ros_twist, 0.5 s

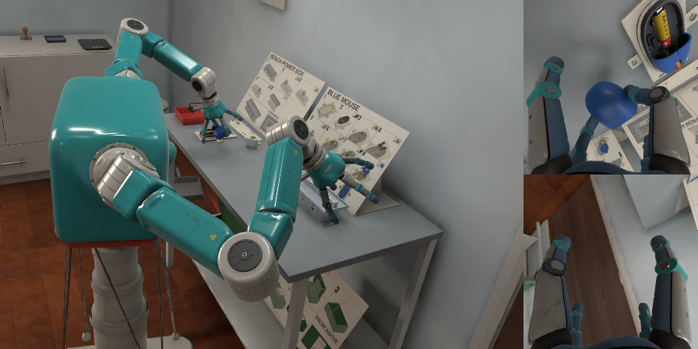R 521 -313 270, 77 -5 -64, 60 38 70, 126, tips 0 -73 123, 72 0 123, 0 72 123, -72 0 123. L 379 456 77, 37 10 -92, -32 95 -2, 51, tips 0 32 123, 79 0 120, 0 -32 123, -84 0 118. Base. Camera 50 -1134 795, 26 84 -48, 96 -25 10

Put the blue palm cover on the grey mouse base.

right_twist: {linear: {x: 0.000, y: 0.000, z: 0.000}, angular: {x: 0.00, y: 0.00, z: 0.00}}
right_gripper: {position: 0.126}
right_thumb: {thumb_x: 0.000, thumb_y: 0.000, thumb_z: 0.000}
right_index: {index_x: 0.000, index_y: 0.000, index_z: 0.000}
right_middle: {middle_x: 0.000, middle_y: 0.000, middle_z: 0.000}
right_ring: {ring_x: 0.000, ring_y: 0.000, ring_z: 0.000}
left_twist: {linear: {x: -0.059, y: 0.202, z: -0.017}, angular: {x: -0.12, y: 0.59, z: -0.16}}
left_gripper: {position: 0.037}
left_thumb: {thumb_x: 0.000, thumb_y: 0.000, thumb_z: 0.000}
left_index: {index_x: 0.000, index_y: 0.000, index_z: 0.000}
left_middle: {middle_x: 0.000, middle_y: 0.000, middle_z: 0.000}
left_ring: {ring_x: 0.000, ring_y: 0.000, ring_z: 0.000}
cmd_vel: {linear: {x: 0.000, y: 0.000}, angular: {z: 0.000}}
